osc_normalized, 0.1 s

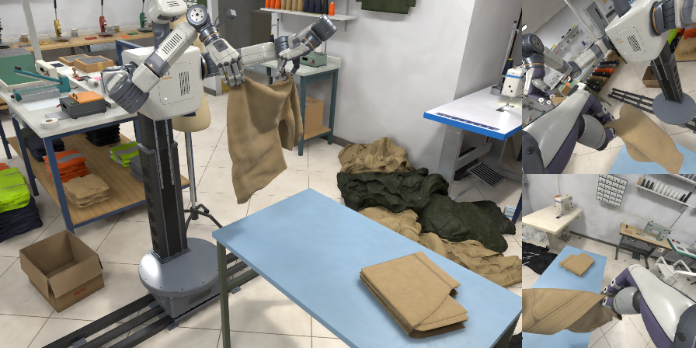R 589 -26 1378, 6 34 -94, 98 -18 0, 0, tips 17 40 126, 23 53 126, 4 48 125, -13 47 122, -28 49 110. L 529 234 1327, -8 -12 -99, 53 83 -14, 0, tips 16 -33 123, 21 -47 125, 3 -44 124, -12 -47 122, -28 -88 110. Base. Camera 1645 -830 1725, -68 57 -46, 65 76 0

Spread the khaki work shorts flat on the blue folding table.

[-0.001, 0.001, 0.019, 0.000, 0.000, 0.000, 1.00, 0.000, 0.000, 0.000, 0.000, 0.000, 0.000, 0.000, 0.000, 0.000, 0.000, 0.000, 0.000, 0.000, 0.000, 0.000, 0.000, 0.000, 0.019, 0.000, 0.000, 0.000, 1.00, 0.000, 0.000, 0.000, 0.000, 0.000, 0.000, 0.000, 0.000, 0.000, 0.000, 0.000, 0.000, 0.000, 0.000, 0.000, 0.000, 0.000, 0.000]
